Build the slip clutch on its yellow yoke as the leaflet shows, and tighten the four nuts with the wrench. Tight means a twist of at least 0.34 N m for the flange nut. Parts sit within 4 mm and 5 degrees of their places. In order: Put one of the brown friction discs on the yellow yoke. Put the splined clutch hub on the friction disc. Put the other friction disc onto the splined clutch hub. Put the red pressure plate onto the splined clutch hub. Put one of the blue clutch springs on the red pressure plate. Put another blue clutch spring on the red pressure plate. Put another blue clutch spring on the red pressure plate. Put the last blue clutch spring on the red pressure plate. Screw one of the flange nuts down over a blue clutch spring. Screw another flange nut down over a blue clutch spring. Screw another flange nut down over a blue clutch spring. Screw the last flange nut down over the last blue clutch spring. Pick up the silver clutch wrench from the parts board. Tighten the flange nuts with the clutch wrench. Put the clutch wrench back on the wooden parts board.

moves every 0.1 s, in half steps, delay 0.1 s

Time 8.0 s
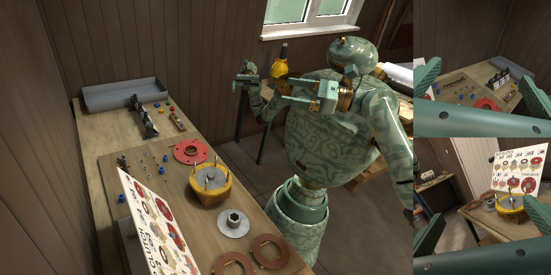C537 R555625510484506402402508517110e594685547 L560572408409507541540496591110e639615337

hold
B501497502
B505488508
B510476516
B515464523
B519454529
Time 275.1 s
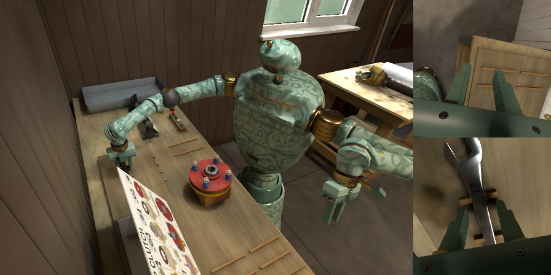C537 R420697446501600497589501545040e463633506 L602654358489594467413476458032e676624386

R520428514493500511500
R532420523488500519500
R542418529483500523540
R546420531482500524500
R538432526486500520500
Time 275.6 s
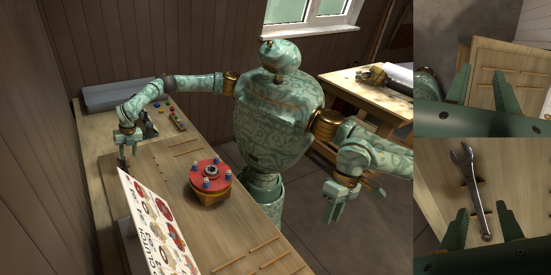C537 R427676452485598487588520544054e460624530 L602654358489594467413475458032e676624386

R527450519490500515500
R518470511493500508500
hold
hold
hold
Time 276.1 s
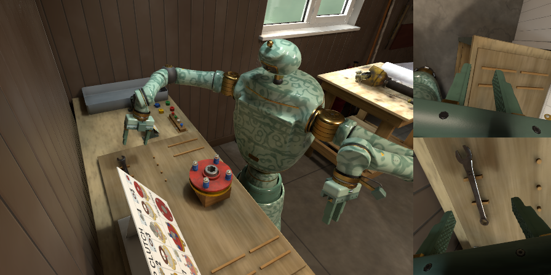C537 R432667456475595480585531542080e460622538 L602654358489594467413475458032e676624386

hold
hold
hold
hold
hold
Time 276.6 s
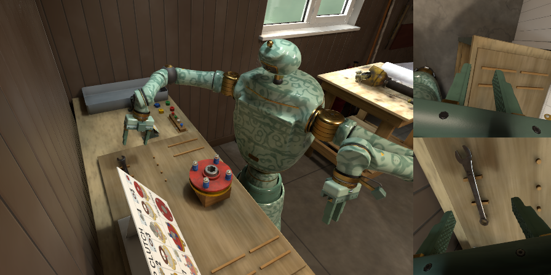C537 R432667455475595480585531542080e460622537 L602654358489594467413475458032e676624386

hold
hold
hold
hold
hold
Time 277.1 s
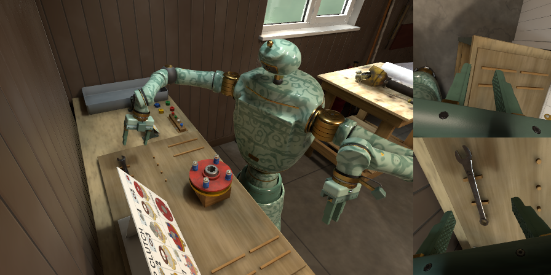C537 R432667455475595480585531542080e460622537 L602654358489594467413475458032e676624386

done
